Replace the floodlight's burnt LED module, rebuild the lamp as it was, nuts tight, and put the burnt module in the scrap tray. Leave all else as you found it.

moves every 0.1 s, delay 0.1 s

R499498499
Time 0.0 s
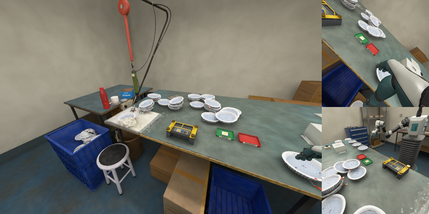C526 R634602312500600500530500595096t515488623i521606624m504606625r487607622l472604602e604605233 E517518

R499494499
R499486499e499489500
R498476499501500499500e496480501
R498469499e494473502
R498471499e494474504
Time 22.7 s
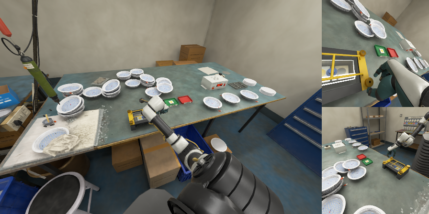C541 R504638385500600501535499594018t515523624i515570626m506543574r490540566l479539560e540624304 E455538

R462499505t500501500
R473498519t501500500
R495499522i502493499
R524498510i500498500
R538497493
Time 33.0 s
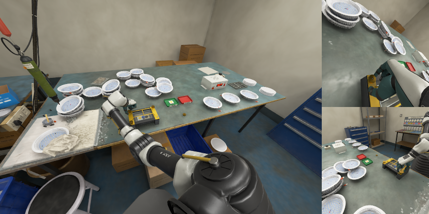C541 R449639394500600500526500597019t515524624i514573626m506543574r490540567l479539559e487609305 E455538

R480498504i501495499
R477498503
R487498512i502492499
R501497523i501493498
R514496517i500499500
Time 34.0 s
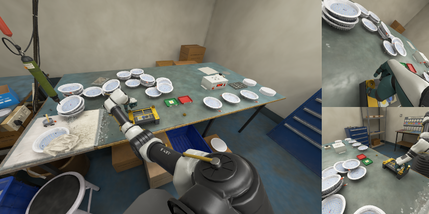C541 R451639400500600500526500597022t516520625i515570625m506543574r490540567l479539559e488607309 E455538

R487499481t499503500
R482498495t501500500
R479497503
R477498503i501495500
R486498513i502493500
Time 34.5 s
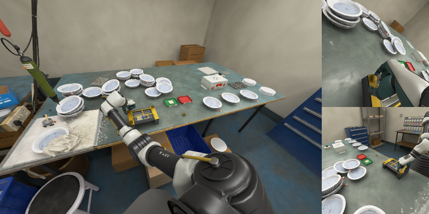C541 R444639395500600500526500596020t514524624i514575625m506543574r490540567l479539559e482604306 E455538

R500498523i501493500
R523497517i500498500
R536498498i499501500
R528499479
R510499472t493505499i500501500
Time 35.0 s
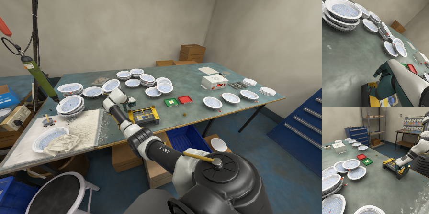C541 R451639398500600500526500596021t517520625i515569626m506543574r490540567l479539559e489607308 E455538

R480498482t497504499
R463498499t499501500
R470498517
R490499524i501493499
R521498517i500498500
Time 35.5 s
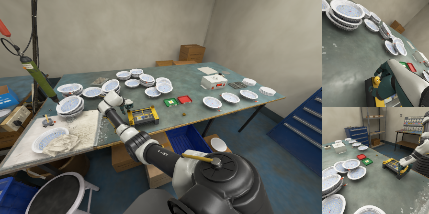C541 R442639400501600500526500597018t515524625i515570626m506543574r490540567l479539559e482599310 E455538

R537497499
R530498481
R513498472t493505499
R483498480t497505499
R463499497t500501500
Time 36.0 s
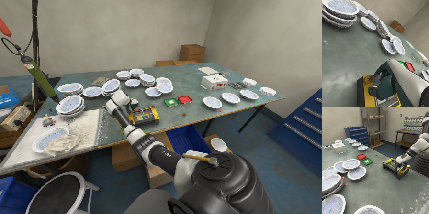C541 R449639394500600500526500597018t515524624i515570626m506543574r490540567l479539559e486609305 E455538

R469498515
R487499523
R518498517
R536497501
R532498483
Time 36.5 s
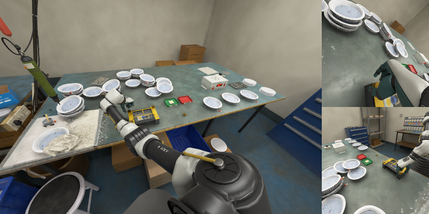C541 R446639401500600500526500597019t519522625i515570626m506543574r490540567l479539559e486603310 E455538

R515498474
R486498481t496505499
R464499496t499502499
R468498514
R485498523
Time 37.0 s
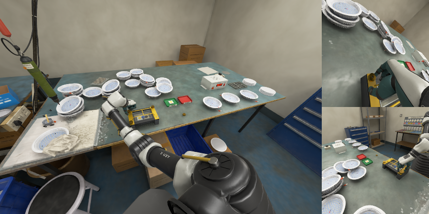C541 R443639396500600500526500596019t515524624i514574626m506543574r490540567l479539559e481602308 E455538

R515498517t500499500
R535498502
R532498484
R517498474
R489498480t496505500
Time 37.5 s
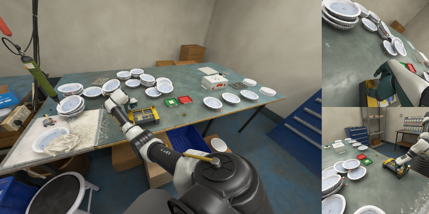C541 R451639398500600500526500596020t516521624i515570626m506543574r490540567l479539559e489609307 E455538

R466499495t499502500
R466498512t500501500
R483498522
R512498518
R534497503
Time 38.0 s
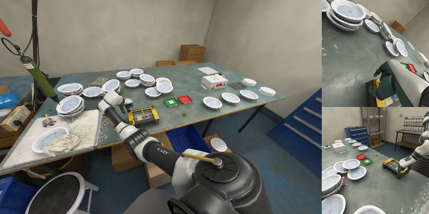C541 R444639401500600500526500597017t514524624i515570626m506543574r490540567l479539559e483599311 E455538

R534498486
R519499475
R492498479t496505499
R467499493
R465498510r500500499
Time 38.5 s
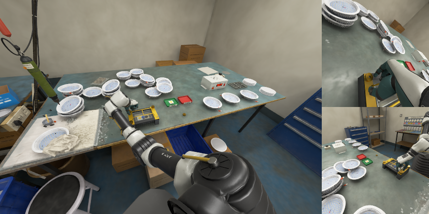C541 R448639394500600500526500597019t515524624i514572626m506543574r490540567l479539559e484607306 E455538

R481498522t501500500
R509498519
R532497506
R535498487
R521498475t494502500
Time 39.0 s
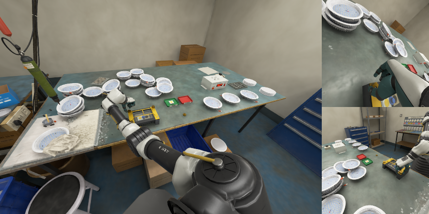C541 R448639400499600500526500597023t522519625i515570626m506543574r490540566l479539559e488606309 E455538

R496498478t493506499
R469499491t498502500
R464499509
R478498521t501500500i501495499
R505498520
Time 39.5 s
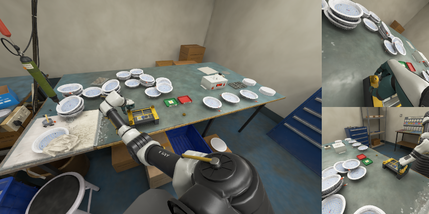C541 R441639399501600500526500597018t514524624i515571626m506543574r490540566l479539559e481600309 E455538

R530497507
R537498494
R527498492
Rt493507499
Rt498503500
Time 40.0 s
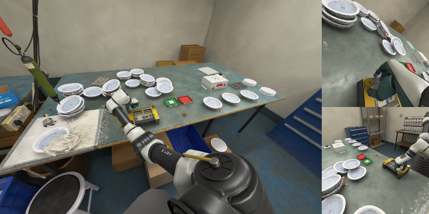C541 R452639400500600500526500597019t516522624i515569625m506543574r490540566l479539559e489607309 E455538

hold
hold
hold
R497498486
R491498476
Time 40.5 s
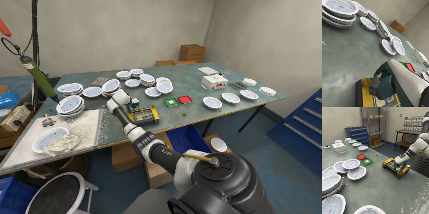C541 R452639398500600500526500597016t515525624i515570625m506543574r490540566l479539559e488608308 E455538

R476499482t500499500
R465497501
R472497518
R492499523i502493499
R522498515
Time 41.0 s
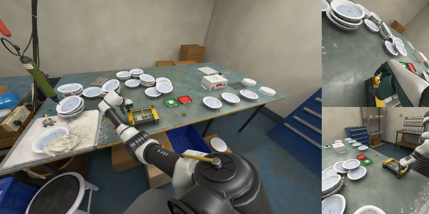C541 R441639399501600500526500597018t515524624i515571625m506543574r490540566l479539559e481599310 E455538

R537498497
R529498481i499500500
R510498474
R480498484
R463499500
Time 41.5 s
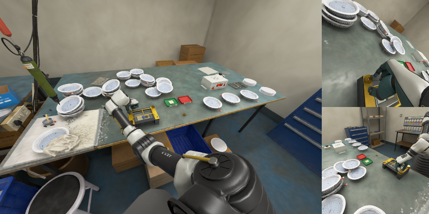C541 R448639394500600500526500597019t515523625i514571625m506543574r490540566l479539559e486609305 E455538

R471498517i501499500
R491499522i502494500
R520497515
R536497499i500499500
R530498482
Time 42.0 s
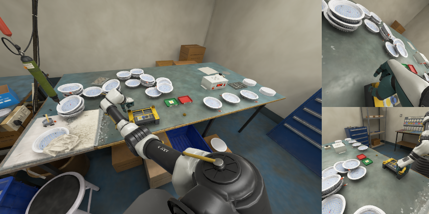C541 R446639401500600500526500597019t519522625i516570626m506543574r490540566l479539559e486604309 E455538

R513498474
R483498482t497504499
R463499498
R469498515t500501500
R487499523t500499500
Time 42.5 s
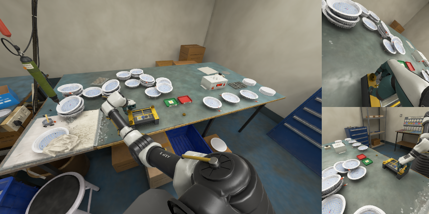C541 R442639396500600500526500596019t514524624i515574626m506543574r490540566l479539559e481602308 E455538

R518498516
R536497501
R532498483
R515498475t494505500
R486498481
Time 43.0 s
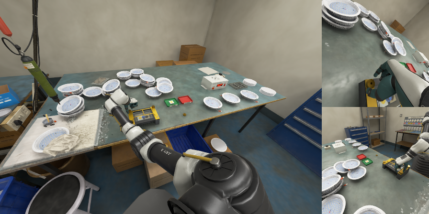C541 R451639397500600500526500596020t516521624i515570625m506543574r490540566l479539559e489609306 E455538

R464499497
R467498513
R485498521
R515498516
R535498501
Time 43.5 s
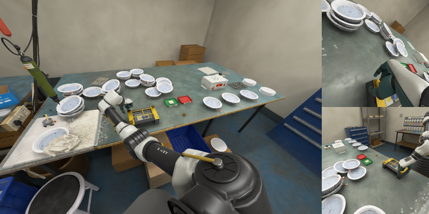C541 R444639401500600500526500597017t515524625i515570625m506543574r490540566l479539559e483600311 E455538

R533499485
R517498476t494503499
R489498481500500500500t497504499
R466498495
R466498511
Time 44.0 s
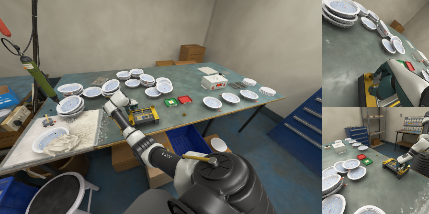C541 R446639395500600500527500596020t515524624i514575626m506543574r490540566l479539559e484607306 E455538

R482498521
R512499517
R534497503
R534498486
R519498476
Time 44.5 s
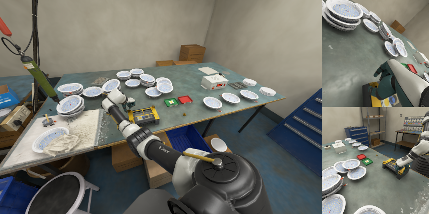C541 R450639399500600500526500596022t517520625i515570625m506543574r490540566l479539559e488606309 E455538

R492498480
R467499494
R465498510
R481498520
R508498518
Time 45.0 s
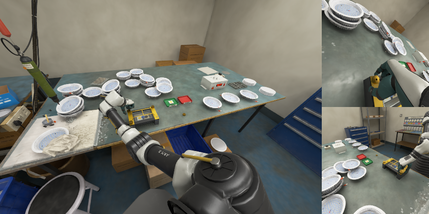C541 R441639397500600500526500597018t514524624i515571626m506543574r490540566l479539559e481600309 E455538

R532497504t501500500
R531498492
R509497488t496502499
R489496492t496503499i500489500
Rt499505499i500495499
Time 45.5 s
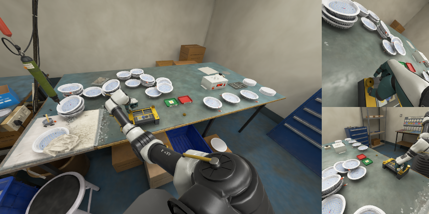C541 R447638398500600500526500596018t515523624i515568626m506543574r490540566l479539559e485605308 E455538

Rt500511498i501491497m500500497r500501498l500501498
Rt501518496i502487495r500500497l501500497
R500497498t501517496i502486496m500500497r500500497l501500497
Ri502486496m500500497r500500497l501500498
Rm500500497r500500497l500500498
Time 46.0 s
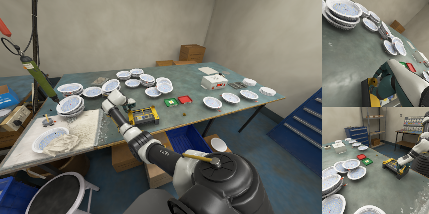C541 R446638398500600500526500597011t515528624i515564625m507543571r490540562l479539556e485605308 E455538

R500496499m500500497r500500497l500500498
R500495499t502514496m500500497r500500497l500500498
R500495499
Rm500500497r500501497l500501498
Rt501515496i502485495m500500497
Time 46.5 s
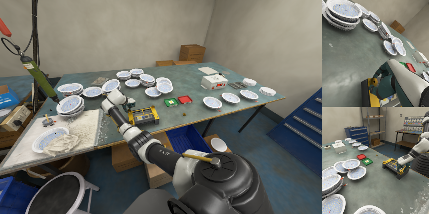C541 R446638398500600500526500597010t515528624i515564625m507543567r491540559l479539553e485604308 E455538

hold
Rt501510498i502490498m500501498r499501499l500501499
Rt501505499i501494499
R501496498m500501499r499501499l500501499
R501486499r500502499
